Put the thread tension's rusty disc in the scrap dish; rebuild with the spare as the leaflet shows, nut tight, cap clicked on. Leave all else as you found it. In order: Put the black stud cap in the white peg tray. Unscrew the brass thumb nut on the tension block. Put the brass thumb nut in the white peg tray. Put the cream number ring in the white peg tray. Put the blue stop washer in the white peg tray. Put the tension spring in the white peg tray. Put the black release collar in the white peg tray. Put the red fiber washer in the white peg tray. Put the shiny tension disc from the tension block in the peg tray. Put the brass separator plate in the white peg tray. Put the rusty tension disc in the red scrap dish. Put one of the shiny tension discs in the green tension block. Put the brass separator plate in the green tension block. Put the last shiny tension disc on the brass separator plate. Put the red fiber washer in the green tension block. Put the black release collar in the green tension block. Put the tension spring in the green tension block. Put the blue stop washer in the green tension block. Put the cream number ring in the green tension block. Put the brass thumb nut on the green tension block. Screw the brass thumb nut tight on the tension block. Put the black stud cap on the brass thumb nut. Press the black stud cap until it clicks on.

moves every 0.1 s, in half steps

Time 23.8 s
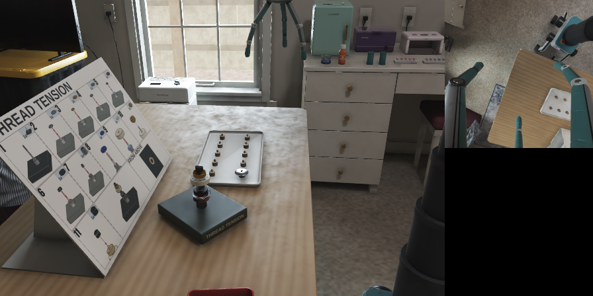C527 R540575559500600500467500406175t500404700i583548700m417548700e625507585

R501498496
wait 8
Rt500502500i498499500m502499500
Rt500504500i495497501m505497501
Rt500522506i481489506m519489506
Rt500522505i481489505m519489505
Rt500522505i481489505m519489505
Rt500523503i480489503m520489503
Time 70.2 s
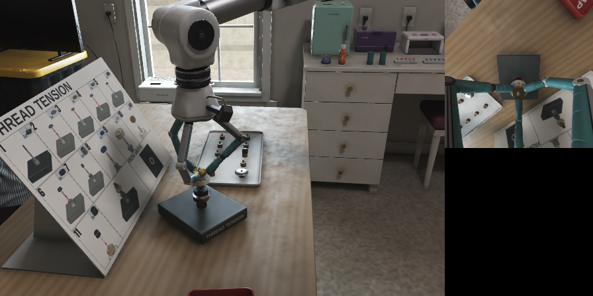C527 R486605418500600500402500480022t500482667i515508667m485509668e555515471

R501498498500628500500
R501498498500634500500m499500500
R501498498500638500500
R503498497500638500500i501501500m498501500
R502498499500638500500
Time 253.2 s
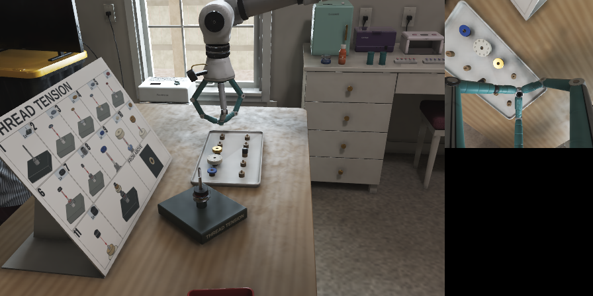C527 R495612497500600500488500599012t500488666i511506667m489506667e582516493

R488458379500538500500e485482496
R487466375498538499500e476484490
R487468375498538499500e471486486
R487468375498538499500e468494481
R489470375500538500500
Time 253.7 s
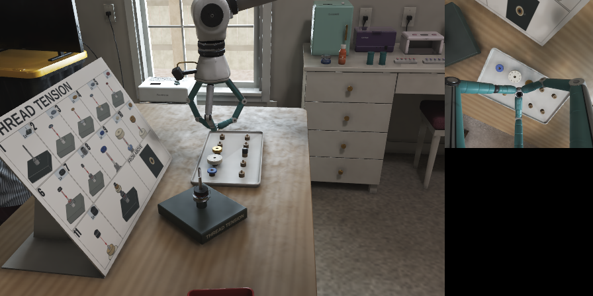C527 R492605470500600500517500599012t500488666i511506667m489506667e577512492

R487470375500538500500
R487468375498538499500i492495495m509497496
R487468375498538499500
R487468377498538499500
R489470377500538500500
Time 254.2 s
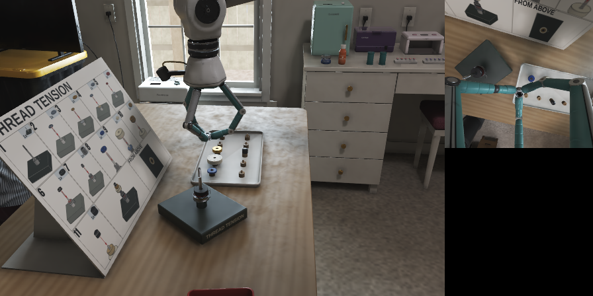C527 R489599444500600500544501590012t500488666i511506667m490506667e568511485

R489470377501538498500
R488474379500536500500
R490482388500536500500
R493500409500532500500
R494518434500530500500
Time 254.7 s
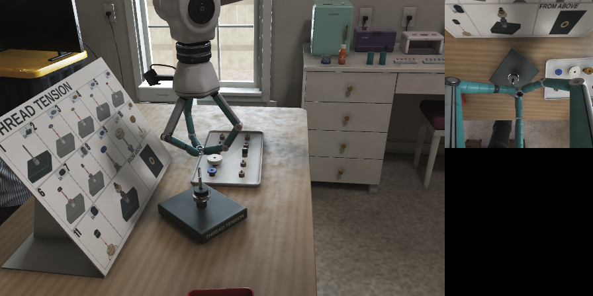C527 R486596421500600500566500575011t500488666i511506667m490506667e557511475

R497526464500524500500
R500524484500518500500
R502514494500512500500t500504498i491495494m508496495
hold
hold
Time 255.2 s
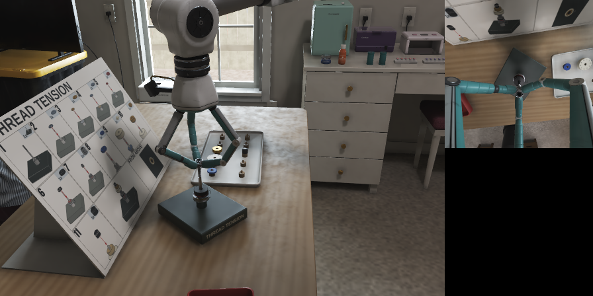C527 R486600418500600500574500567012t500488666i511506667m489506667e555514472

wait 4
R502500499
R502502501
R502506501
R501508498
hold
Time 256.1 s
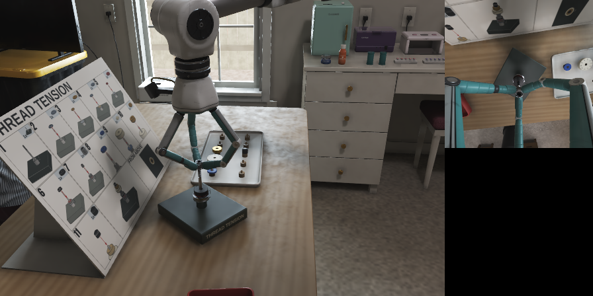C527 R486601418500600500574500567012t500488666i511506667m489506667e555515472

hold
hold
R502506499t500506498i489495493m510496494
R502518499t500509495i486493490m514494491
R502534499i485492490m514493491
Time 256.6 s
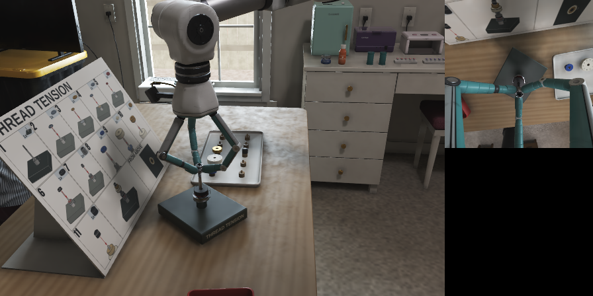C527 R486603418500600500574500567011t500488666i511506667m490506666e555515471

R501546498t500509495
R502546499i485492490m515494491
R502538499
R502524499t500509496
R502514499
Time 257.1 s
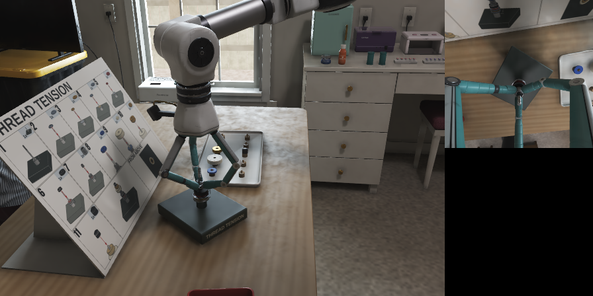C527 R486611418500600500574500568011t500488666i511506667m490506666e555520470

hold
hold
Rt500507497i488494493m511495494
Rt500502499i496498498m504498498
R502500499t500499500i500500501m500500501
Rt500499500i501501500m499501500
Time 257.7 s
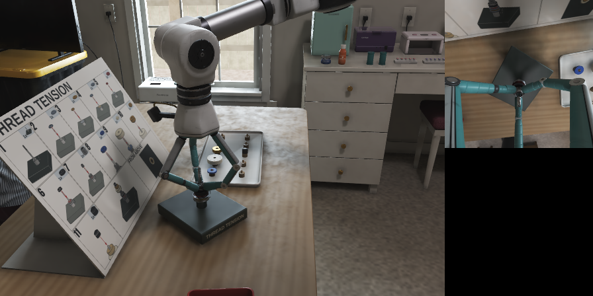C527 R486612418500600500574500567012t500487666i511506667m489505666e555520470

Rt500498500i502501500m498501500
R501498498t500498499i502501499m498502499
Rt500494500i505503500m495503500
Rt500493500i506503500m494504500
Rt500495501m495503501
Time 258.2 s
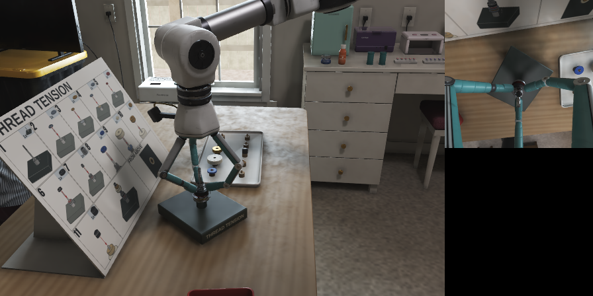C527 R486612418500600500574500567025t500481666i516509667m484509666e556520470

hold
Rt500500501
R501490496
R501480496
R501464498
R502452499
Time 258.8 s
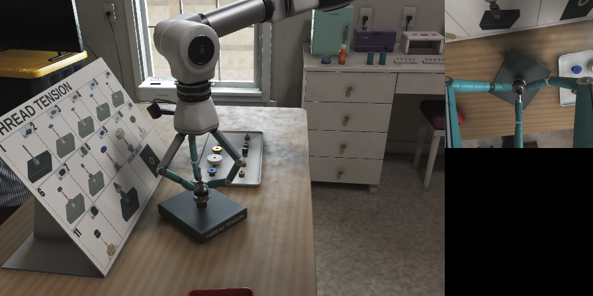C527 R486610418500600500574500567030t500479667i519510667m481510667e555519470

R502440499
R502434501500498500500
R504438524500484500500
R507450551500468500500
R511474584500456500500
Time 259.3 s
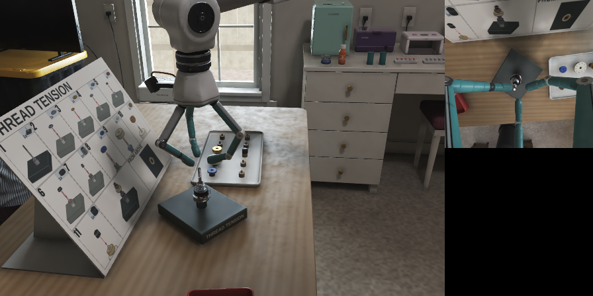C527 R486598420500600500570500571030t500479667i519510667m481510667e557513475

R513494602500452500500
R514510613500452500500
R513518615500452500500
R513534609500452500500e542506536
R512552598502452501500e538512529
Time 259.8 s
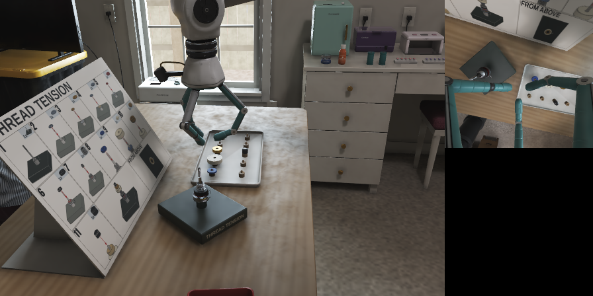C527 R488599443500600499541501591030t500479667i519510667m481510667e568512485

R510572573502450501500
R508584550502450501500
R504580526502450501500
R503570511500452500500
R501548502500454500500
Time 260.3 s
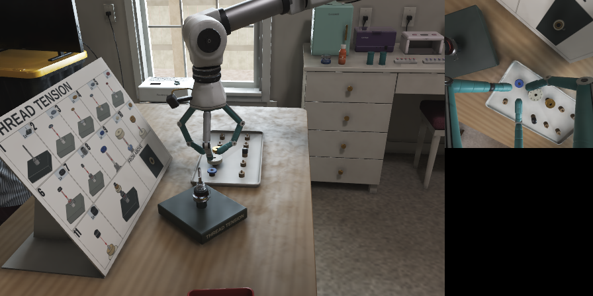C527 R490616457500600500502500600030t500479667i519510667m481510667e570518485

R502532499500458500500
R501514498501472502500
hold
R503500497500496500500
R503498497500498500500
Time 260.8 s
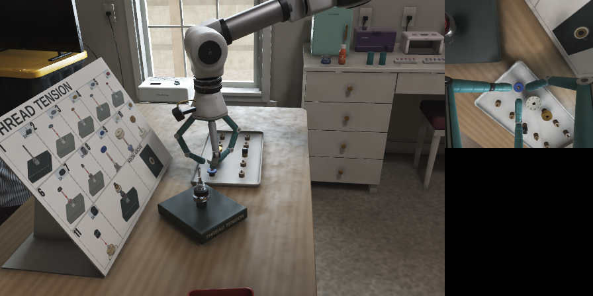C527 R490621457500600500482500598030t500479667i519510667m481510667e570520485

hold
hold
hold
R501504498
R501512496
R503520497
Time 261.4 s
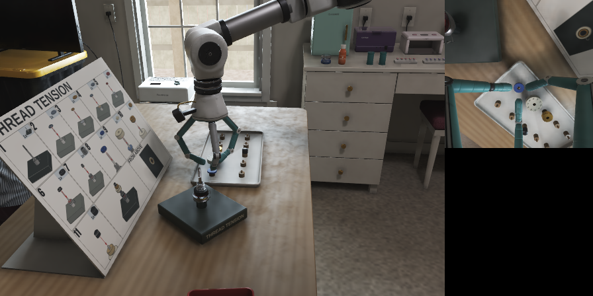C527 R490621457500600500482500598030t500479667i519510667m481510667e570521485

R503522497
R503516497
R501510496
hold
hold
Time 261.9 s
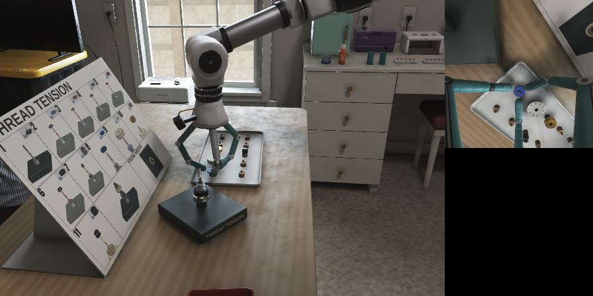C527 R490625457500600500482500598030t500479667i519510667m481510667e570522484

hold
Rt500503500i498499500m502499500
Rt500505500i496498500m504498500
Rt500505500
Rt500505500i496498500m504498500
Rt500505500i496498500m504498500
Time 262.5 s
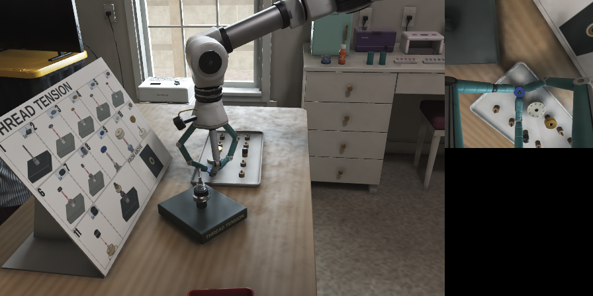C527 R490625457500600500482500598020t500485667i515508667m485508667e570523484

Rt500505500i496498500m504498500
Rt500501499i498499499m502499499
Rt500503497i495498497m505497497
hold
Rm505498497
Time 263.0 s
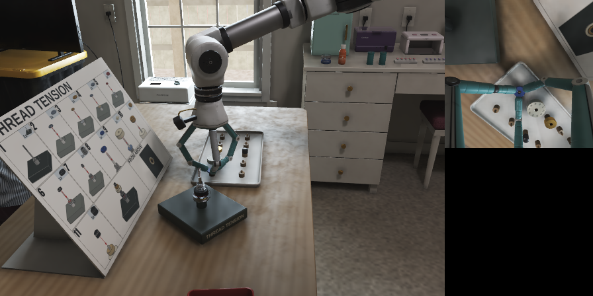C527 R490625457500600500482500598016t500488666i514507667m486507667e570522484

hold
Rt500502499i495497497m506498497
Rt500503499i494497497m507497497
Rt500504498i493496496m507497496
Ri492496496m508496496
R502496499t500505497i491496495m509496495
R502492499t500506497i491495495
R502484499i490495494m510495494
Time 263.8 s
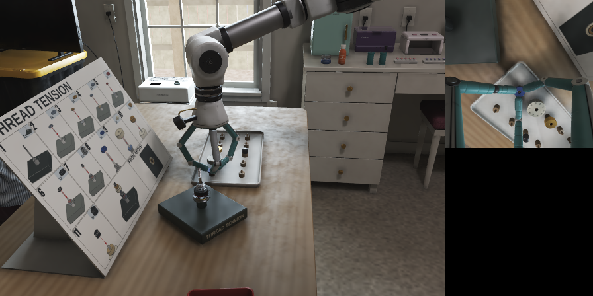C527 R490625457500600500482500598016t500488666i514507667m486507667e570522484

R501474498t500507496i489494494m511495494
R501460496500510500500
R502440494500524500500
R500418485500538500500
R499398473500546500500
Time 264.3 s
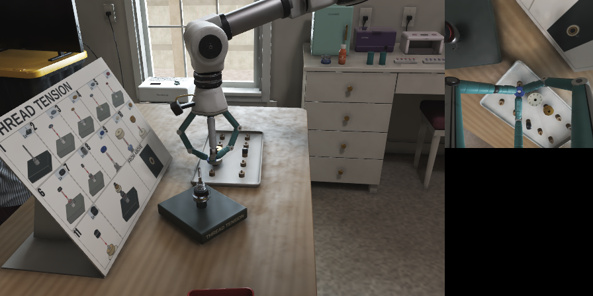C527 R490616456500600500493500600016t500488665i514507667m486507667e571518486

R495394449500548500500
R492406419501550498500
R490428394501548498500
R488446379501548498500
R489460377500548500500
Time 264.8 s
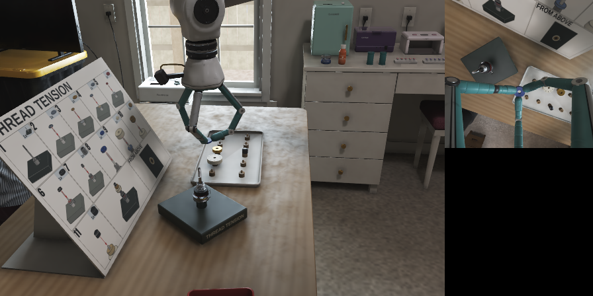C527 R488598440500600500529500596016t500488665i514507667m486507667e565511483

R488470379500550500500
R490486394500550500500e454496453
R493506416500548500500
R496520445500546500500
R499524471500544500500
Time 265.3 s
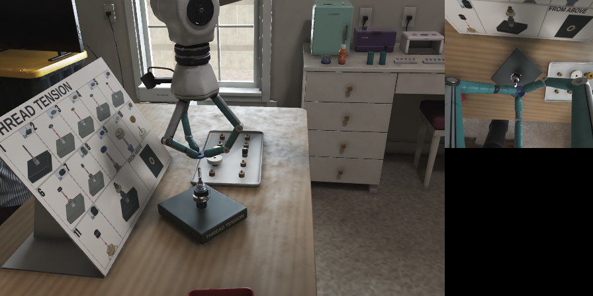C527 R486596419500600500562500579016t500488665i514507667m486507667e556511473

R501518490500536500500
hold
hold
hold
hold
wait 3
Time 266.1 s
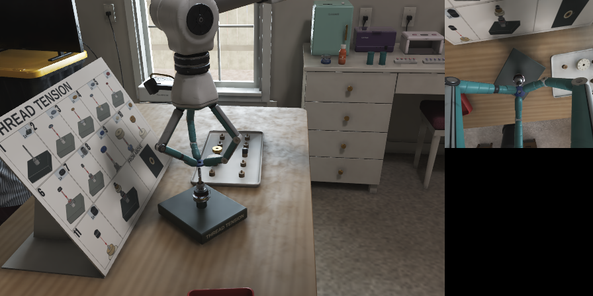C527 R486599418500600500573500568016t500488665i514507667m486507667e555513472

R501506496
R501512496
R501514496
R501510496
R501506496
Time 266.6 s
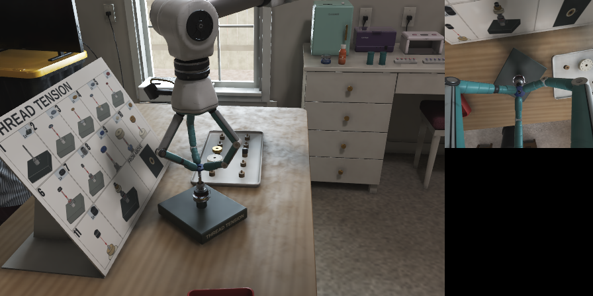C527 R486601418500600500573500568016t500488665i514507667m486507667e555514471

hold
hold
hold
R501508498
R501520498
R501532498
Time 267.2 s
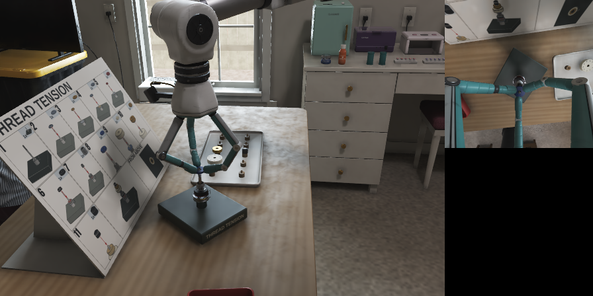C527 R485603418500600500573500568016t500488665i514507667m486507667e555515471

R501536498
R502528499
R502518499
hold
hold
